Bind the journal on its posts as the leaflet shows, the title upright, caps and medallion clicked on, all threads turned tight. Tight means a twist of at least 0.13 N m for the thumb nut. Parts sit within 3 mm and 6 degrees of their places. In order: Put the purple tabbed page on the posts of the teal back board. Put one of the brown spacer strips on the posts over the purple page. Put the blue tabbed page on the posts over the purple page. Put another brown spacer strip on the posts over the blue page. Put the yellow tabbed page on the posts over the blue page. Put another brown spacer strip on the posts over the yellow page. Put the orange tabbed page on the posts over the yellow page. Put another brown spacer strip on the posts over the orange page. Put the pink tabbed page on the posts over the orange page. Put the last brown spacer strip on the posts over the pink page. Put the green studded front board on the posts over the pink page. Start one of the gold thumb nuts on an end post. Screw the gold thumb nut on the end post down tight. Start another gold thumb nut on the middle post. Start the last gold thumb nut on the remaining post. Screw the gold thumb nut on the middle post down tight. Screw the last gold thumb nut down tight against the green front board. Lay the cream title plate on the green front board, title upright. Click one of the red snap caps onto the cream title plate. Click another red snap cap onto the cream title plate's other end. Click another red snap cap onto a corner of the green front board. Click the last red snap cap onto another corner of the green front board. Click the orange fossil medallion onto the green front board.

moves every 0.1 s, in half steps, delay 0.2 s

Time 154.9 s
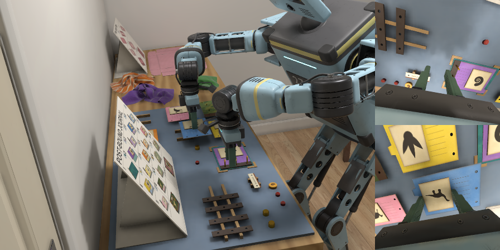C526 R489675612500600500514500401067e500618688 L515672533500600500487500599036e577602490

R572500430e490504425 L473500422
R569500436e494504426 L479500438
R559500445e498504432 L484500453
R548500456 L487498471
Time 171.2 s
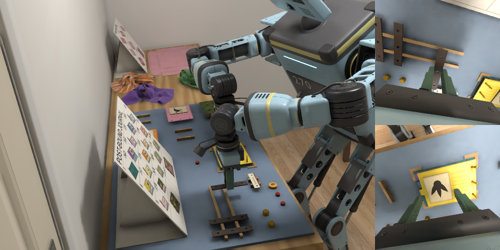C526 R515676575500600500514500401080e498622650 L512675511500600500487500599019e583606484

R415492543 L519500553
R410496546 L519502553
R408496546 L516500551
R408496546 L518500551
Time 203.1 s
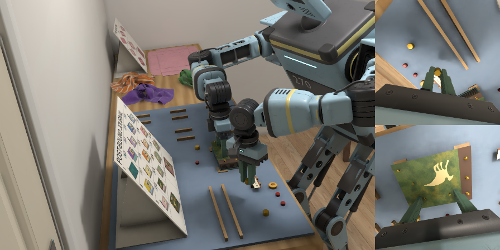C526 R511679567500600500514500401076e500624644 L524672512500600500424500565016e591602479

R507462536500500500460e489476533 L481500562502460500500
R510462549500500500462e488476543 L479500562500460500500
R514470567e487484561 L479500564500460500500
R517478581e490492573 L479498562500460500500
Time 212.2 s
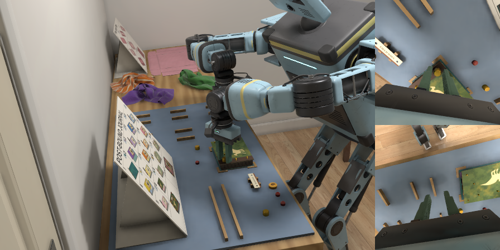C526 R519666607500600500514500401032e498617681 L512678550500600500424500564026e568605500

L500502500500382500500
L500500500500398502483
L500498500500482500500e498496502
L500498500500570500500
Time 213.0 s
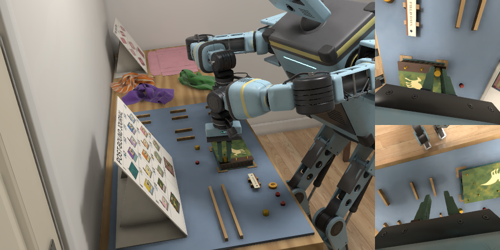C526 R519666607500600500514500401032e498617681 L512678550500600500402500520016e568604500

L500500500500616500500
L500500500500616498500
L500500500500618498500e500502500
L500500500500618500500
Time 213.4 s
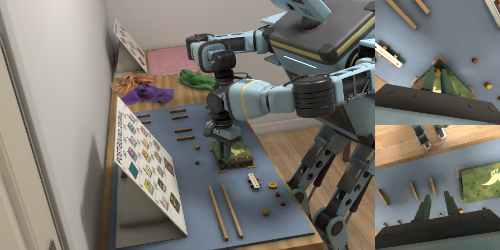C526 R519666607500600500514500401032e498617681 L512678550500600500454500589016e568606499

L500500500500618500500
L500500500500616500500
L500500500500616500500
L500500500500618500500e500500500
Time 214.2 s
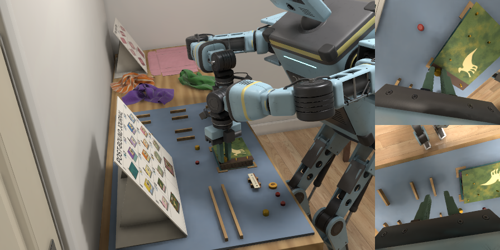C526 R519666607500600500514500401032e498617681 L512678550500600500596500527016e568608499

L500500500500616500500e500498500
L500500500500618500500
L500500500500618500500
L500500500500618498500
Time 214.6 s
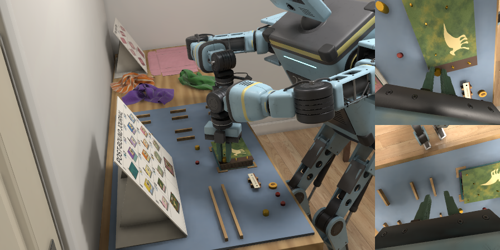C526 R519666607500600500514500401032e498617681 L512678550500600500588500452016e568608499

L500500500500618498500
L500500500500618500500e500498500
L500500500500616500500
L500500500500608500500
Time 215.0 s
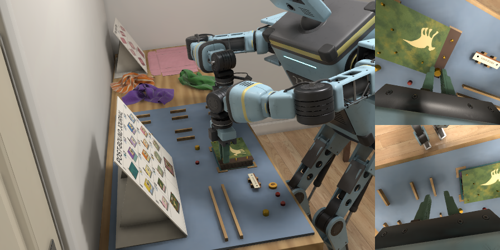C526 R519666607500600500514500401032e498617681 L512678550500600500506500400016e568609499

L500500500500568500500
L500500500500524500500
L500500500500504500500
hold
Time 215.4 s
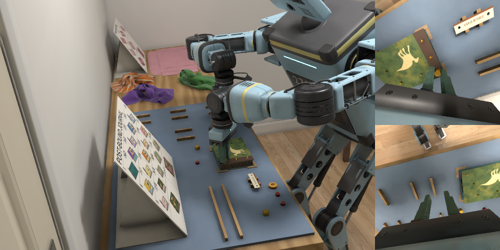C526 R519666607500600500514500401032e498617681 L512678550500600500447500415016e568610498

L500500500500492500510
L500500500500450500500
L500500500500406500500
L500500500500388500500e496492504
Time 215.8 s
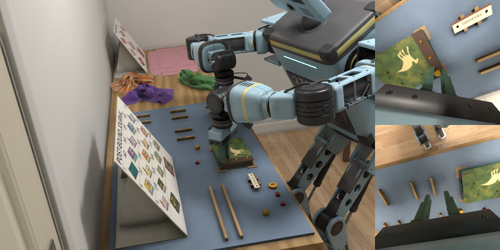C526 R519666607500600500514500401032e498617681 L512678550500600500448500415024e568610498

L500500500500384500500
L500498500500382500500
L502500500500382500500
L500500500500382502500
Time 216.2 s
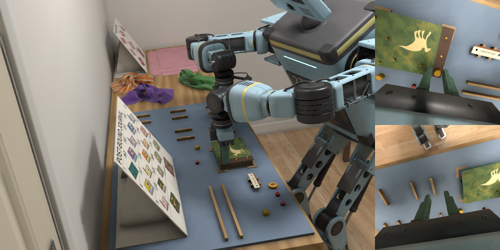C526 R519666607500600500514500401032e498617681 L512678550500600500523500403026e568609499

L500500500500382502500e498492502
L500500500500384500500
L500500500500384500500
L500500500500382500500
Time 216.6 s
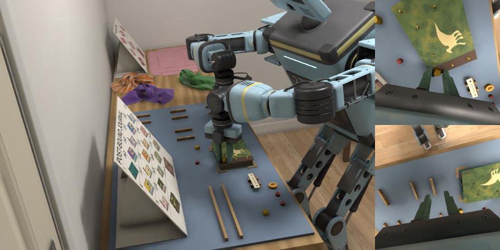C526 R519666607500600500514500401032e498617681 L512678550500600500594500467026e568608499

L500500500500382502500e498494502
L500500500500384502500
L500500500500384500500
L500500500500382500500e498494502
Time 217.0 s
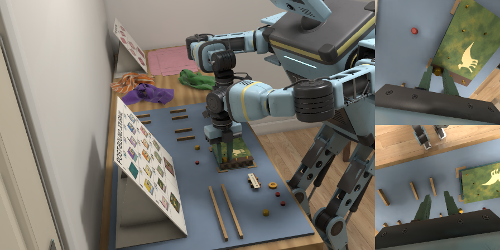C526 R519666607500600500514500401032e498617681 L512678550500600500585500552026e568607499

L500500500500382500500
L500498500500384502500
L500500500500382502500
L500500500500382500500e500490502
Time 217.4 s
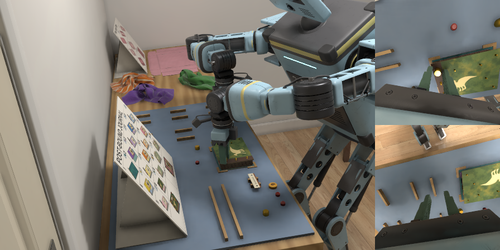C526 R519666607500600500514500401032e498617681 L512678550500600500513500599026e568606499

L500500500500384500500
L500500500500384500500
L500502500500382500500
L500500500500382500500e498486504
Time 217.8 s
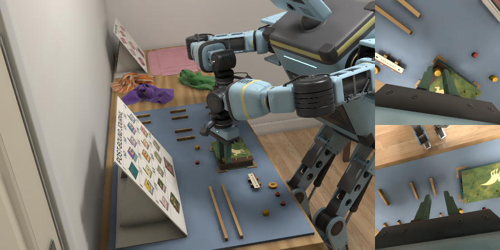C526 R519666607500600500514500401032e498617681 L512678550500600500440500580026e568605499

L500498502500382502500
L500498500500382502500
L500500500500400500483
L500500498500482498500
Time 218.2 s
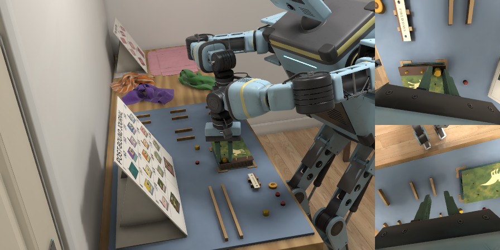C526 R519666607500600500514500401032e498617681 L512678550500600500400500492026e568603500

L500500500500570500500
L500500500500610500500
L500502500500616500500
L500502500500616500500e500500500
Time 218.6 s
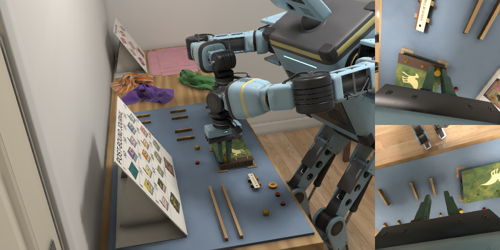C526 R519666607500600500514500401032e498617681 L512678550500600500400500498016e568604500

L500502500500618498500
L500502500500618498500
L500502500500618500500
L500502500500618500500
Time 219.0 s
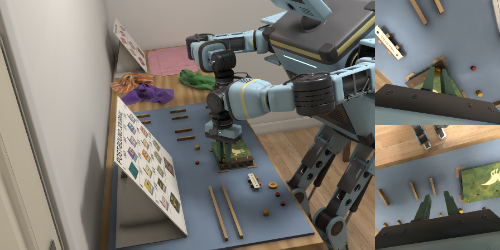C526 R519666607500600500514500401032e498617681 L512678550500600500436500576016e568605500

L500502500500618500500
L500502500500616500500
L500502500500616500500e502500498
L500502500500618500500
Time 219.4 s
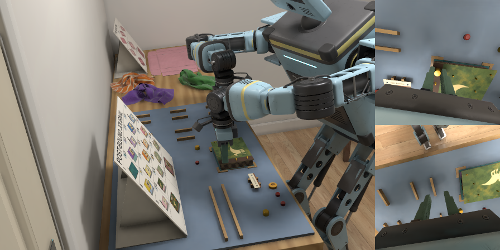C526 R519666607500600500514500401032e498617681 L512678550500600500519500598016e568607499

L500502500498618498500
L500502500498618498500
L500502500500618500500
L500502500500618500500
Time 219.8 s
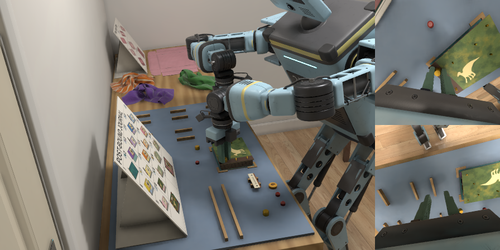C526 R519666607500600500514500401032e498617681 L512678550500600500588500547016e568608499

L500502500500616498500e500500500
L500502500500616498500
L500502500500618498500
L500502500500618498500
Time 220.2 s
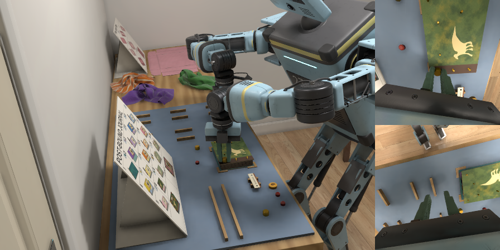C526 R519666607500600500514500401032e498617681 L512678550500600500592500462016e568608499

L500502500500618498500e498500502
L500502500500618500500
L500502500500616500500
L500502500500616498500
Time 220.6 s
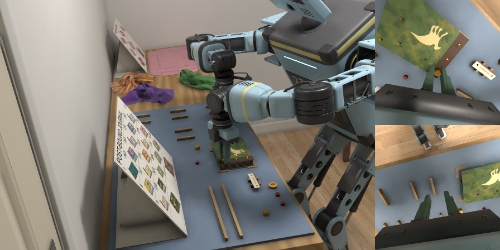C526 R519666607500600500514500401032e498617681 L512678550500600500528500404016e568609499

L500502500500602498510
L500502500500520500500e498498502
L500502500500430500500
L500498500500390500500
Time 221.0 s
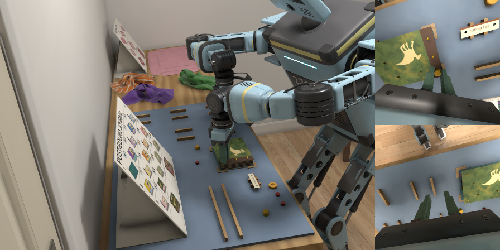C526 R519666607500600500514500401032e498617681 L512678550500600500456500410024e568610499

L500498500500382500500
L500498500500382502500e500492500
L500500500500384502500
L500500500500384500500
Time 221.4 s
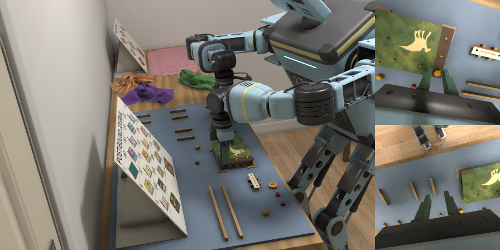C526 R519666607500600500514500401032e498617681 L512678550500600500523500403026e568610499

L500500500500382500500
L500500500500382500500e502492500
L500500500500382502500
L500500500500382502500
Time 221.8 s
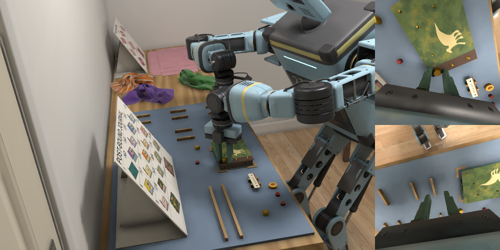C526 R519666607500600500514500401032e498617681 L512678550500600500594500467026e568608499

L502502500500384500500
L500500500500384500500e498492502
L500500500500382500500
L500500500500382502500
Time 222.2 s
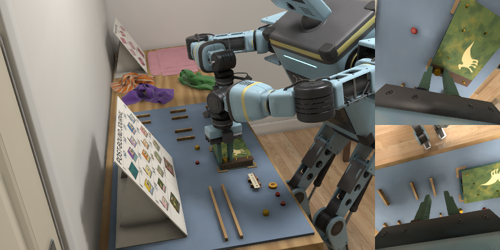C526 R519666607500600500514500401032e498617681 L512678550500600500585500552026e568607499

L498498500500382502500
L500500500500384500500e500488502
L500500500500384500500
L500500500500382502500
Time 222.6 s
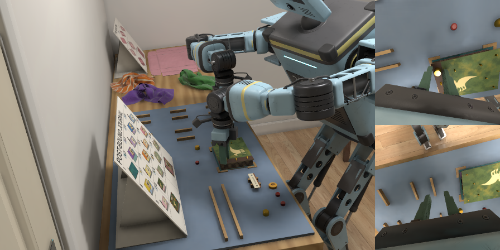C526 R519666607500600500514500401032e498617681 L512678550500600500524500597026e568607499

L500500500500382502500
L500500500500384500500
L500500500500382500500e496492504
L500500500500382500500
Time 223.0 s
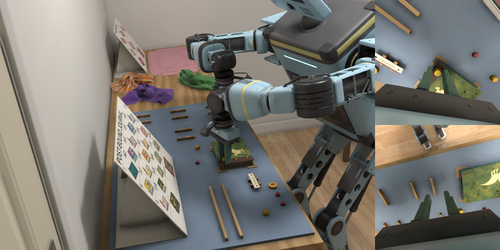C526 R519666607500600500514500401032e498617681 L512678550500600500431500573026e568605499

L500498500500384500500
L500498500500384500500
L500500500500390500500e498490504
L500500500500432502500
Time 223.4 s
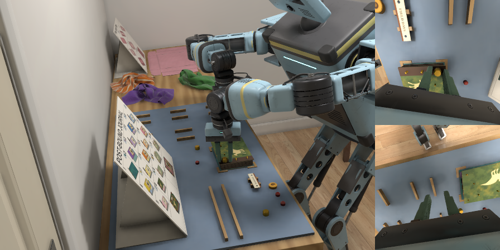C526 R519666607500600500514500401032e498617681 L512678550500600500400500493026e568604500

L500500500500476500500
hold
L500500500500500500500
hold
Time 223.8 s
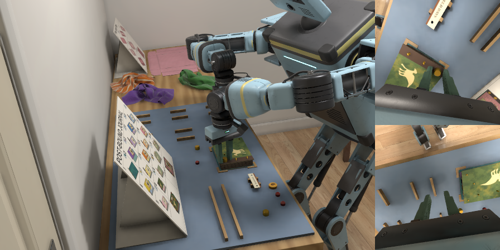C526 R519666607500600500514500401032e498617681 L512678550500600500412500453026e568603500

L500500500500508500483
L500500500500550500500
L500500500500594500500
L500500500500614500500
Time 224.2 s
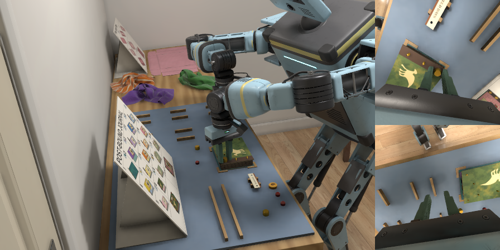C526 R519666607500600500514500401032e498617681 L512678550500600500406500467016e568603500

L500500500500616500500
L500502500500618498500e500504500
L500502500500618498500
L500502500500618500500
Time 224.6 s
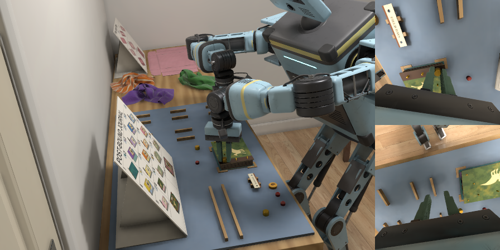C526 R519666607500600500514500401032e498617681 L512678550500600500414500551016e568605499

L500502500500612500500
L500502500500584500500
L500502500500554500500
L500502500500540500500
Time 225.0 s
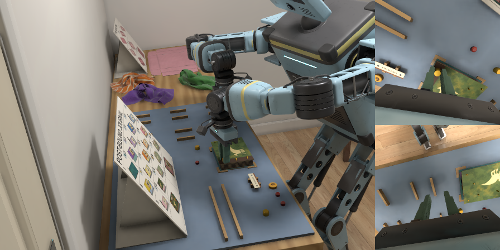C526 R519666607500600500514500401032e498617681 L512678550500600500475500597016e568607499

L500502500500538500500e496494504
L500502500500538500500
L500502500500542500500
L500502500498568500500
